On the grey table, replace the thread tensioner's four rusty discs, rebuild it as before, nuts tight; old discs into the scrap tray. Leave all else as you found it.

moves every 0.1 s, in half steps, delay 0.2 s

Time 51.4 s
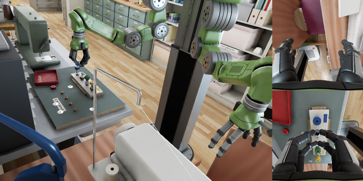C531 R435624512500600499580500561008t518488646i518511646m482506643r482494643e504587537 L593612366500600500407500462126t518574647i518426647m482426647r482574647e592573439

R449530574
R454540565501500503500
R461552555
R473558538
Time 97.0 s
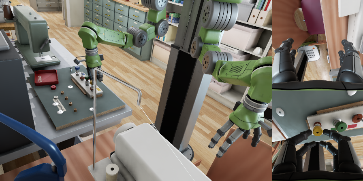C531 R464630481513599505463500593030t518477647i518523647m482513644r482487644e511584529 L593612366500600500407500462126t518574647i518426647m482426647r482574647e592573439

R497500489500616500500m500503501r500497501
R493498489500616500500m500502500r500498500
R489498490498616499500
R487498494498616499500r500499500
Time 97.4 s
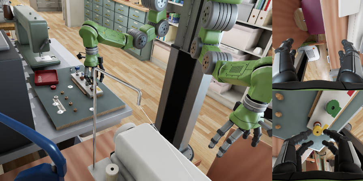C531 R463630477511599492557500582030t518477647i518523647m482521647r482479647e512589531 L593612366500600500407500462126t518574647i518426647m482426647r482574647e592573439

R486498498500616500500
R487500500500616500500
R487500502500616500500
R486500506500614500500
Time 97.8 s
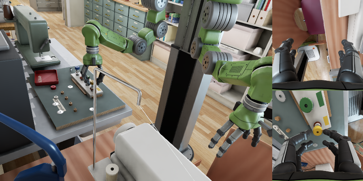C531 R460630475503599486598500519030t518477647i518523647m482522646r482478647e513596531 L593612365500600500407500462126t518574647i518426647m482426647r482574647e592573439

R486500510500616500500
R489498513500616500500e499506496
R491498514500616500500e501494496
R495500515498616499500
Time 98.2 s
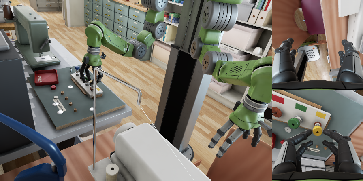C531 R457630476491599489578500437030t518477647i518523647m482522646r482478647e513602531 L593612366500600500407500462126t518574647i518426647m482426647r482574647e592573439

R499500516498616499500
R501500517500616500500
R503498516500614500500
R508500515500614500500
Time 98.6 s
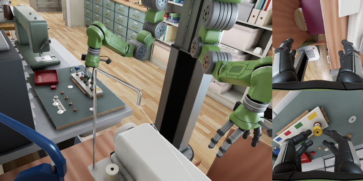C531 R456630479486599500501500400030t518477647i518523647m482522646r482478647e513601529 L593612366500600500407500462126t518574647i518426647m482426647r482574647e592573439

R510500514500616500500
R513500513500616500500
R515500511500614500500
R515502507500612500500
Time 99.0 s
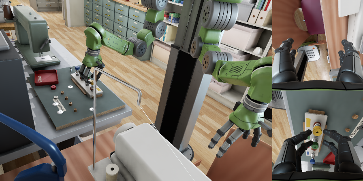C531 R457630482491599511423500436030t518477647i518523647m482522646r482478647e512596528 L593612365500600500407500462126t518574647i518426647m482426647r482574647e592573439

R512504502498594499500
R510504501497572501500
R506502502500540500500
R501500503500512500500
